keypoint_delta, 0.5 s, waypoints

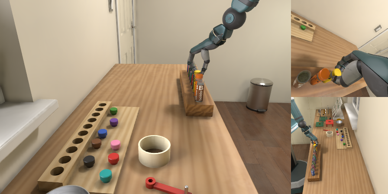R 211 250 858, 0 100 1, -72 0 70, 21, tips 15 29 124, 24 64 125, 6 65 125. Base. Camera 394, -1 39 92, 100 1 0

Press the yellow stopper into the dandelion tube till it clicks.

R500512500488500512512500488t505538483i497482493m499484493 B500500500
